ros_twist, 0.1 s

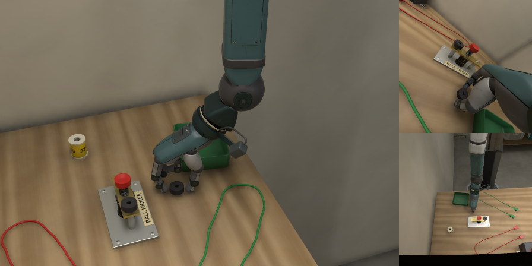R 549 -44 875, 0 0 -100, 99 -12 0, 19, tips 15 23 124, 15 70 125, 7 44 63. Base. Camera 595 694 1567, -10 -79 -61, -99 12 -1

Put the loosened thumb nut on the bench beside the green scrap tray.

twist: {linear: {x: 0.000, y: 0.000, z: 0.000}, angular: {x: 0.00, y: 0.00, z: 0.00}}
gripper: {position: 0.028}
thumb: {thumb_x: 0.000, thumb_y: 0.000, thumb_z: 0.000}
index: {index_x: -0.001, index_y: 0.013, index_z: 0.000}
middle: {middle_x: 0.000, middle_y: 0.017, middle_z: 0.016}
cmd_vel: {linear: {x: 0.000, y: 0.000}, angular: {z: 0.00}}
